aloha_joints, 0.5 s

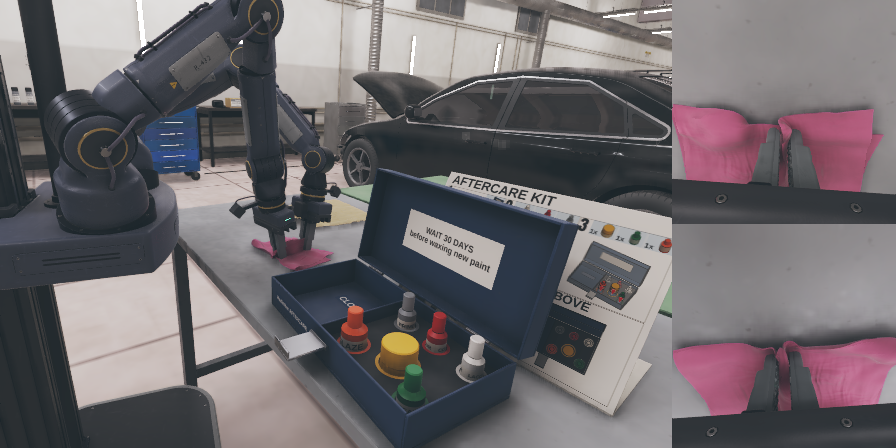R joints -21 57 -5 116 -80 14 73, 406 -59 15, 16 7 -98, -37 93 0, 9. L joints -14 72 11 76 -29 50 -116, 483 -29 16, -16 -7 -98, 37 -93 1, 7. Torso joints 570. Base. Camera 180 -953 403, 37 87 -32, 93 -37 4
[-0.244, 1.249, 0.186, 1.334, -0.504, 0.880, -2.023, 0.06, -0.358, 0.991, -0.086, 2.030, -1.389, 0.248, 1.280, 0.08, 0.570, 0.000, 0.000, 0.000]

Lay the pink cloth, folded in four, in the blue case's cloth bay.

[-0.256, 1.225, 0.188, 1.342, -0.496, 0.903, -2.008, 0.05, -0.310, 0.948, -0.023, 2.038, -1.305, 0.307, 1.173, 0.04, 0.570, 0.000, 0.000, 0.000]
